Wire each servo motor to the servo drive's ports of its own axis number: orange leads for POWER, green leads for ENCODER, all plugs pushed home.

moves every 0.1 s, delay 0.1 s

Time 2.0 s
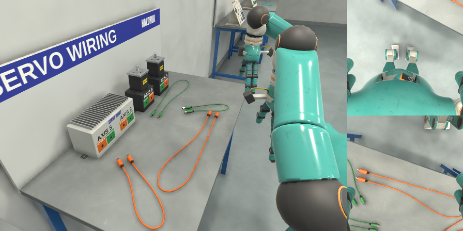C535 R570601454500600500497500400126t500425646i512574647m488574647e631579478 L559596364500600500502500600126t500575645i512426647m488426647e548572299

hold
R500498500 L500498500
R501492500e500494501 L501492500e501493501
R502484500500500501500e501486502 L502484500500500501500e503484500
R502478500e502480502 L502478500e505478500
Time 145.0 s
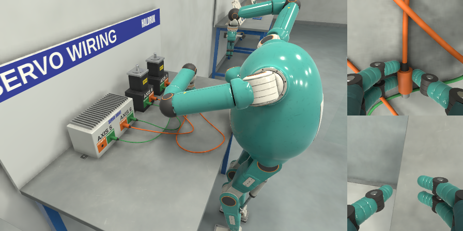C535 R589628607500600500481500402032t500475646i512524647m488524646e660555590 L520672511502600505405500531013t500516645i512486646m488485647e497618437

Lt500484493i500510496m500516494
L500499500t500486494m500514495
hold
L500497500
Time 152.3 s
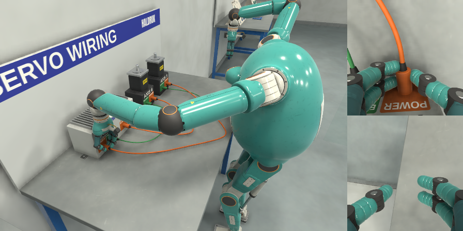C535 R589628607500600500481500402032t500475646i512524647m488524646e660555590 L430664428497600501447500415011t500514645i512486646m488485647e497603392

L494499503
L496500502
L499500501
L501500500
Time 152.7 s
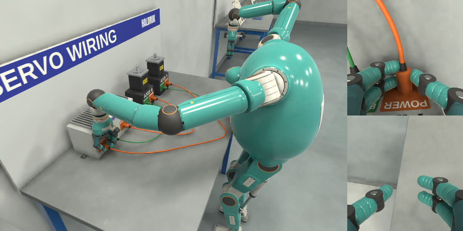C535 R589628607500600500481500402032t500475646i512524647m488524646e660555590 L430664428497600501447500415011t500514645i512486646m488485647e497603392

L502500499
L502500500
L502500500t500485493i500511496m500516494
Lt500483492i500512495m500517493
Lt500481491i500514495m500519493
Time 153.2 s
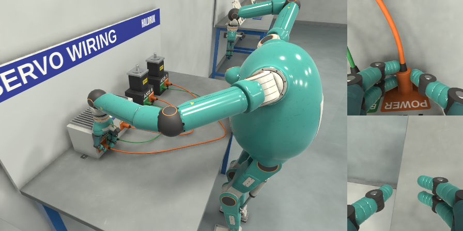C535 R589628607500600500481500402032t500475646i512524647m488524646e660555590 L430664428496600502447499415012t500514645i512486646m488485647e497603390

Li500514494m500519492
Lt500487494i500509497m500513495
L501500500t500500498i500498499m500501498
Lt500509500i500491500m500493499
Lt500510501i500490501m500491500
L500499500t500510501i500491501m500491500
L500499500t500505501i500496501m500496500
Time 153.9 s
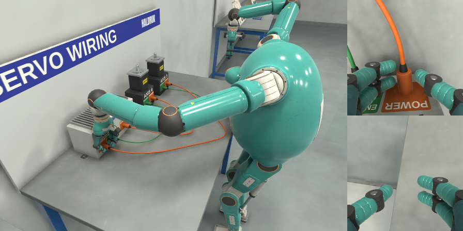C535 R589628607500600500481500402032t500475646i512524647m488524646e660555590 L430664428497600502447500415027t500522645i512479646m488479647e497603390

L500495500t500501500
L502489499
L507482497
L514478494
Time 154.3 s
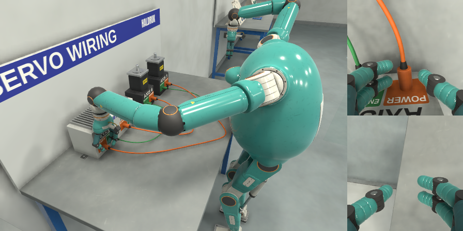C535 R589628607500600500481500402032t500475646i512524647m488524646e660555590 L431661427497600502447500415032t500525645i512476647m488476646e498602390

L523478490e512484474
L532478486
L538477483
L543475482500500498500
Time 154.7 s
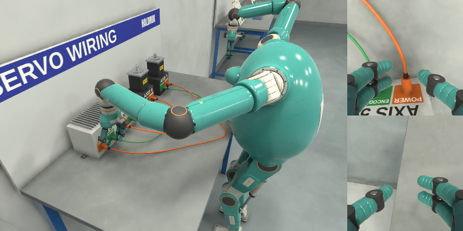C535 R589628607500600500481500402032t500475646i512524647m488524646e660555590 L442651422496600502447499415032t500525645i512476647m488476646e503595379

L544470482
L544465482
L542463482499500498500
L540464483
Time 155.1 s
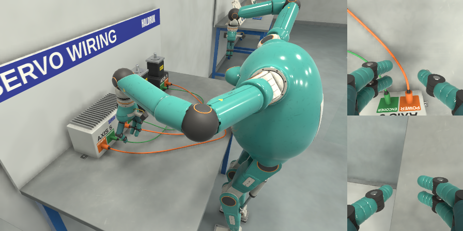C535 R589628607500600500481500402032t500475646i512524647m488524646e660555590 L461637414497600501447499415032t500525645i512476647m488476646e515585363

L533470486500500498500
L524478490
L512488495
L503496498
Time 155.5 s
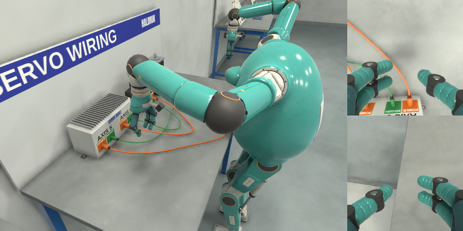C535 R589628607500600500481500402032t500475646i512524647m488524646e660555590 L474625408498600501447500415032t500525645i512476647m488476646e527572356

L500500500500500499500
L500500500
hold
hold
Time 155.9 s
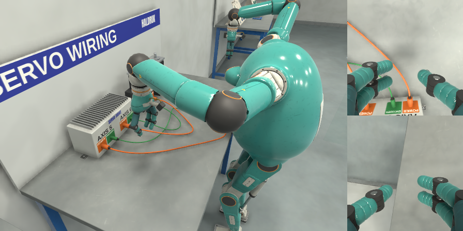C535 R589628607500600500481500402032t500475646i512524647m488524646e660555590 L474625408499600501447500415032t500525645i512476647m488476646e528572356

hold
hold
hold
hold
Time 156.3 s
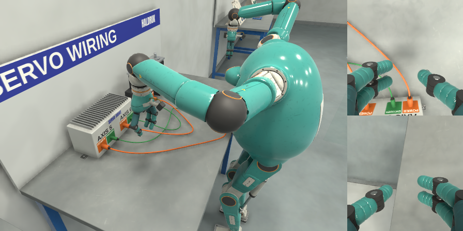C535 R589628607500600500481500402032t500475646i512524647m488524646e660555590 L474625408499600501447500415032t500525645i512476647m488476646e528572356

hold
hold
hold
hold
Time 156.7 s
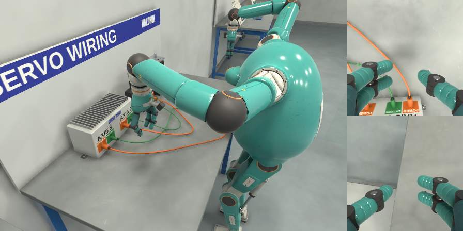C535 R589628607500600500481500402032t500475646i512524647m488524646e660555590 L474625408499600501447500415032t500525645i512476647m488476646e528572356

done
